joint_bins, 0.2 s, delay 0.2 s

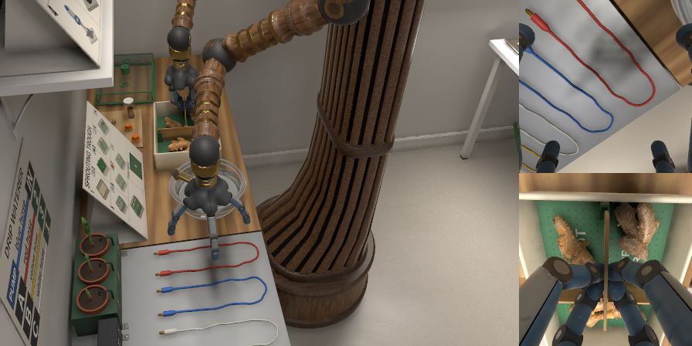R joints 58 70 -125 118 54 -72 -59, 480 -220 906, 0 -1 -100, -67 74 -1, 2, tips 0 -11 177, 11 1 178, 1 11 177, -10 -1 177. L joints -43 56 110 117 -51 -90 10, 479 421 944, 0 0 -100, 0 -100 0, 195, tips 0 110 179, 110 0 179, 0 -110 179, -110 0 179. Torso joints 540. Base. Camera 586 1460 2138, -17 -71 -69, -98 21 2

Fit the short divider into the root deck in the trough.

128 128 128 127 128 128 128 0 128 128 128 128 127 128 128 128 128 128 128 128 128 128 128 128 128 128 128 255 128 128 128 128 128 128 128 128 128 128 128 128 128 128 128 128
